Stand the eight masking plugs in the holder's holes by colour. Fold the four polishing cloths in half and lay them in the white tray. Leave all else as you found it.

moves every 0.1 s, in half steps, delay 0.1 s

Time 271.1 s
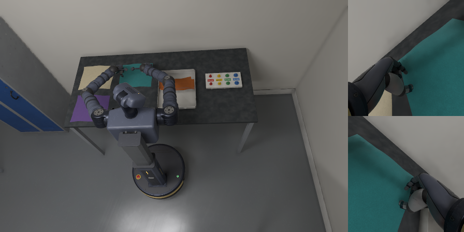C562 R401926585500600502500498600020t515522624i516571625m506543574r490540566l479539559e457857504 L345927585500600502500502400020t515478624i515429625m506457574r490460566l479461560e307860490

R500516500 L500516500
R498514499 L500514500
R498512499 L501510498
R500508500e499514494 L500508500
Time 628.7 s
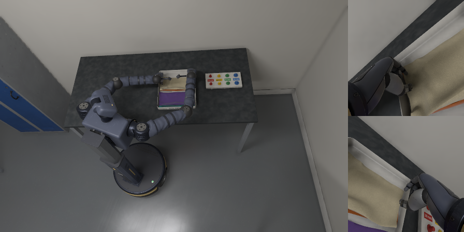C562 R496914556500599511502489599015t515526624i515567625m506544574r490540566l479539560e487865448 L435928561500600505498505400015t514475624i515432626m507457575r490460566l479461559e354872520

L501502511
hold
hold
Lt501499500
hold
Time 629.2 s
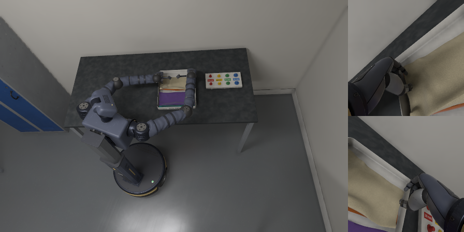C562 R496914556500599511502489599015t515526624i515567625m506544574r490540566l479539560e487865448 L435929562500600505498505400015t515475624i515432626m507457575r490460566l479461559e355872520

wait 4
L499502502493500499500
L500504503486500499500
L502504504484500500500
L500504503484500500500
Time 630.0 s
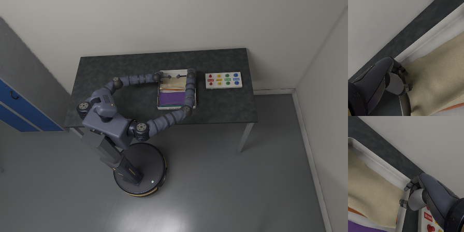C562 R496914556500599511502489599015t515526624i515567625m506544574r490540566l479539560e487865448 L435929563500600498498498400015t515474624i515432626m507457575r490460566l479461559e355871520

L502504501490500500500t501500500
hold
Li500499500
Lt499500500
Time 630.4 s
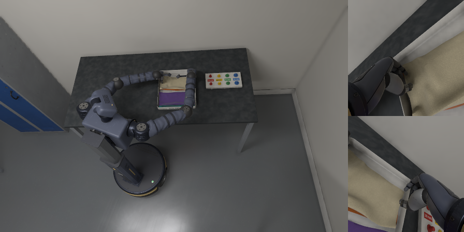C562 R496914556500599511502489599015t515526624i515567625m506544574r490540566l479539560e487865448 L435929563500600493498493400015t516474624i515432625m507457575r490460566l479461559e356871519

Lt500492500
Lt500491500
L500504500499500502500t500490500
Lt501490499
hold
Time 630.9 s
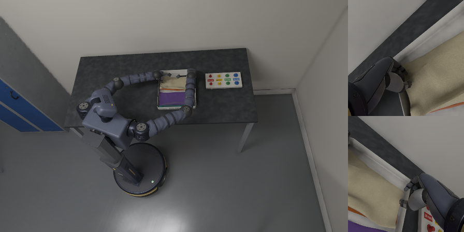C562 R496914556500599511502489599015t515526624i515567625m506544574r490540566l479539560e487865448 L435929563500600493498493400005t515464625i515432625m507457575r490460566l479461559e357871519

hold
hold
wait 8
L500498500
L500494500
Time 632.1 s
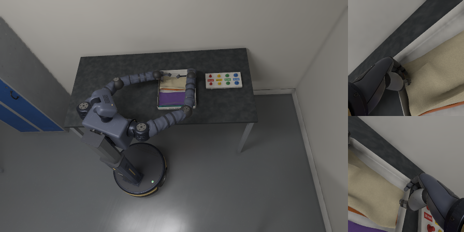C562 R496914556500599511502489599015t515526624i515567625m506544574r490540566l479539560e487865448 L435929563500600493498493400000t516460624i515432625m507457575r490460566l479461559e357871519

L500490500
L500486500
hold
hold
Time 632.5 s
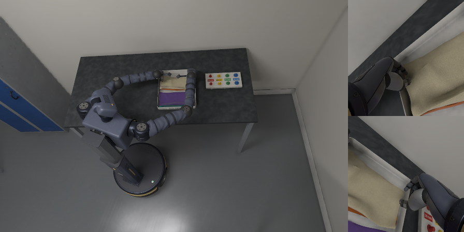C562 R496914556500599511502489599015t515526624i515567625m506544574r490540566l479539560e487865448 L435927563500600492498492400000t516459624i515432625m507457575r490460566l479461559e356870519

hold
L501500508t499512501i500502500
L503500515t499520501i500495500
L506500515
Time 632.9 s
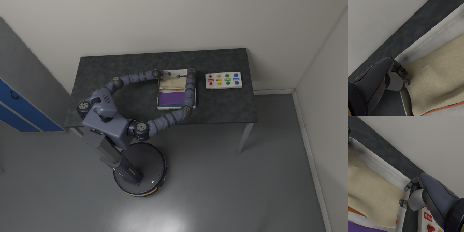C562 R496914556500599511502489599015t515526624i515567625m506544574r490540566l479539560e487865448 L435927564500600492498492400010t516469625i515432625m507457575r490460566l479461559e357870519

L505500509
L502502504
L500504503
L499506502
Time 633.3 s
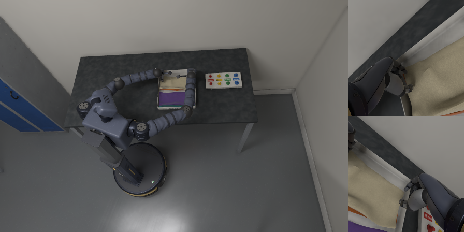C562 R496914556500599511502489599015t515526624i515567625m506544574r490540566l479539560e487865448 L436927566500600492498492400022t515479625i515427625m507457575r490460566l479461559e359870518

L499508502
L500510500
L500510500
L500506500
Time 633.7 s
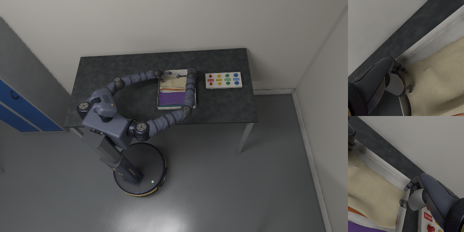C562 R496914556500599511502489599015t515526624i515567625m506544574r490540566l479539560e487865448 L436929566500600492498492400022t515479625i515427625m507457575r490460566l479461559e359871517

hold
L500504500500500500500
hold
Lt501491500
Lt500490500
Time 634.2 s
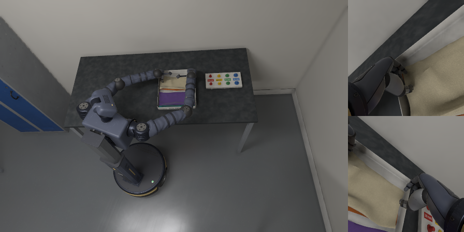C562 R496914556500599511502489599015t515526624i515567625m506544574r490540566l479539560e487865448 L436929566500600493498493400018t516476625i515427625m507457575r490460566l479461559e359871517

Lt500490500
Lt501489499
Lt502488499
hold
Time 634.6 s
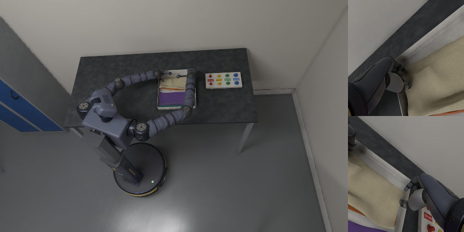C562 R496914556500599511502489599015t515526624i515567625m506544574r490540566l479539560e487865448 L436929566500600493498493400008t516465625i515427625m507457575r490460566l479461559e359871517

hold
hold
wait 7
L498502499
L498500499
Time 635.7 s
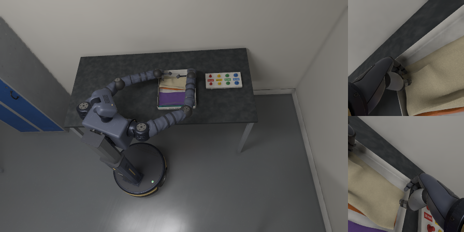C562 R496914556500599511502489599015t515526624i515567625m506544574r490540566l479539560e487865448 L436929566500600493498493400004t517460624i515426625m507457575r490460566l479461559e359871517

L500496500
L500492500
L500486500
L500484500
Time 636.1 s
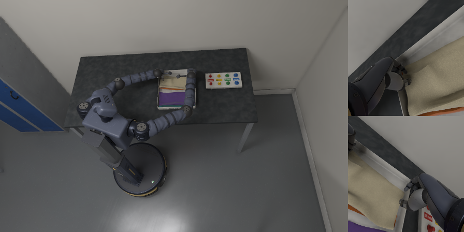C562 R496914556500599511502489599015t515526624i515567625m506544574r490540566l479539560e487865448 L436927566500600493498493400003t517460624i515427625m507457575r490460566l479461559e359870518

L498484499
L498484499
L500480497503500500500
L498478493
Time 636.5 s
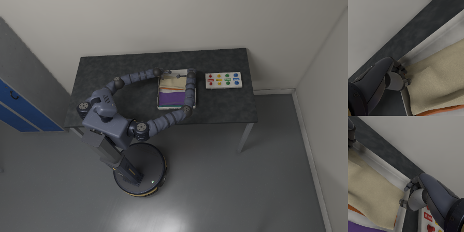C562 R496914556500599511502489599015t515526624i515567625m506544574r490540566l479539560e487865448 L436924566500600493498493400003t517459624i515427625m507457575r490460566l479461559e358869519

L498476490504500501500
L498474490504500501500e491484508
L499478492503500500500e489486507
L497486495e492488506
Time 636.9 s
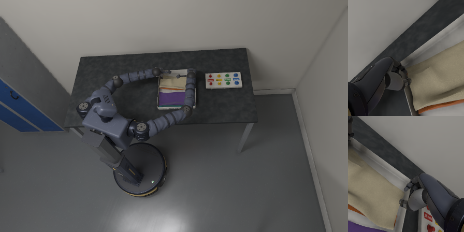C562 R496914556500599511502489599015t515526624i515567625m506544574r490540566l479539560e487865448 L435918564500600496498496400003t517459624i515427625m507457575r490460566l479461559e356866520

L498492496e496496502
Le500498500
hold
hold
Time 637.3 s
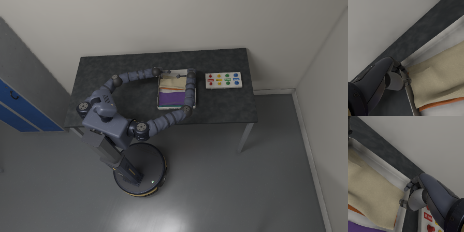C562 R496914556500599511502489599015t515526624i515567625m506544574r490540566l479539560e487866448 L435917563500600496498496400003t517459624i515427625m507457575r490460566l479461559e356865521

L500500500
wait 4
L500500500t499507501i503505500
Lt499508500i503504501
Lt500508500i503504501
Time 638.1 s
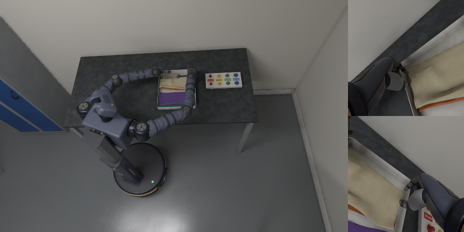C562 R496914556500599511502489599015t515526624i515567625m506544574r490540566l479539560e487865448 L435918563500600496498496400007t516465624i518430626m507457575r490460566l479461559e356865521

Lt500510500i503504501
Lt499512500i503506500
Li502507499
Lt499506500i501507499
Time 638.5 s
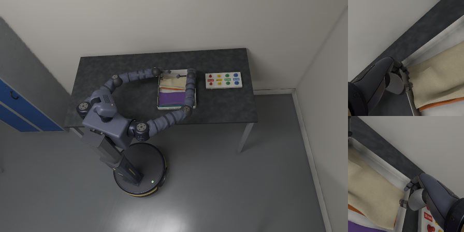C562 R496914556500599511502489599015t515526624i515567625m506544574r490540566l479539560e487865448 L435918563500600496498496400015t516476624i521436626m507457575r490460566l479461559e356865521

hold
hold
L501506506
L501516514498500499500
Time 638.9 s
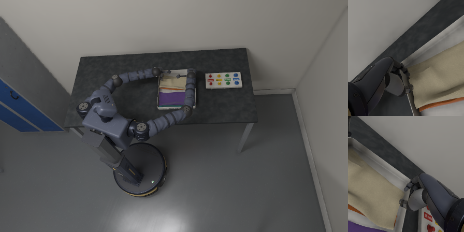C562 R496914556500599511502489599015t515526624i515567625m506544574r490540566l479539560e487865448 L435918564500600496498496400015t515479624i521440626m507457575r490460566l479461559e356865521

L502522520496500499500
L502526523494500501500
L503526521494500501500
L503522518494500501500
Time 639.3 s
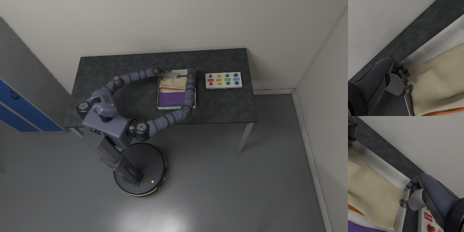C562 R496914556500599511502489599015t515526624i515567625m506544574r490540566l479539560e487865448 L436924568500600492498492400015t515479624i521440626m507457575r490460566l479461559e360867518

L500518513496500499500
L499516507496500499500
L499512504
L500510500
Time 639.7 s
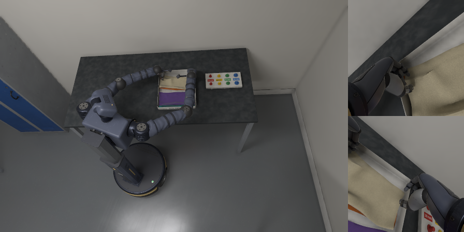C562 R496914556500599511502489599015t515526624i515567625m506544574r490540566l479539560e487865448 L436927570500599489498489401015t515479624i521440626m507457575r490460566l479461559e363868515

L500510500
L500508500
L500506500
L500506500
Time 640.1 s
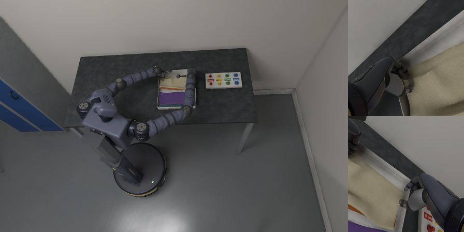C562 R496914556500599511502489599015t515526624i515567625m506544574r490540566l479539560e487865448 L436929570500599489498489401015t515479624i521441626m507457575r490460566l479461559e363869515

hold
hold
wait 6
Lt501489500
hold
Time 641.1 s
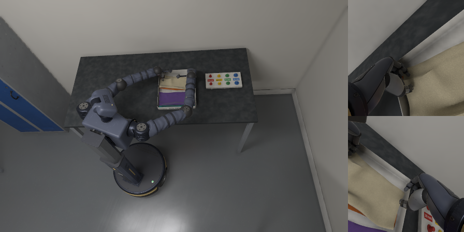C562 R496914556500599511502489599015t515526624i515567625m506544574r490540566l479539560e487865448 L436929570500599489498489401013t516477625i521441625m507457575r490460566l479461559e363869515

hold
hold
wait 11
Li500496500
hold
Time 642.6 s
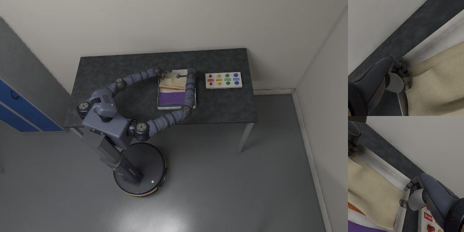C562 R496914556500599511502489599015t515526624i515567625m506544574r490540566l479539560e487865448 L436929570500599489498489401005t516469625i521441625m507457575r490460566l479461559e363869515

Li500496500
Li500496500
Li500495500
Li500494500
Li500493501
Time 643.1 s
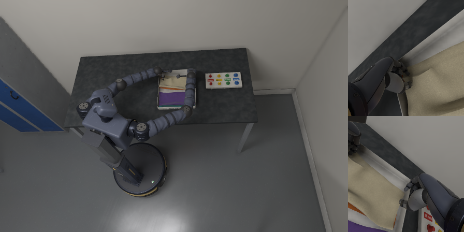C562 R496914556500599511502489599015t515526624i515567625m506544574r490540566l479539560e487865448 L436929570500599489498489401007t516469625i521436624m507457575r490460566l479461559e363869515

Li500493501
Li500492501
hold
hold
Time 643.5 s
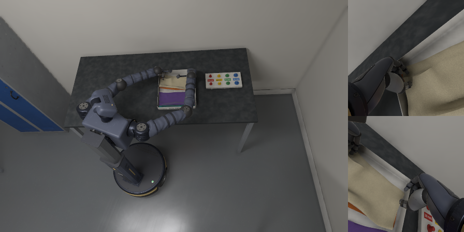C562 R496914556500599511502489599015t515526624i515567625m506544574r490540566l479539560e487865448 L436929570500599489498489401009t516468624i521431625m507457575r490460566l479461559e363869515

hold
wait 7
R503496500 L499502502
R508488496 L499500502
R514482493 L499496502
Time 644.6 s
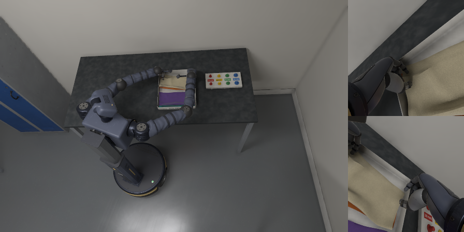C562 R496913555500599511502489599015t515526624i515567625m506544574r490540566l479539560e488865447 L436929570500599489498489401009t516468624i521430625m507457575r490460566l479461559e363869515

R516478490 L497494500
R516476487 L498492499
R517474486498500499500 L500492500500502500500i500499500
R518476484498502499500 L503492500500508500500
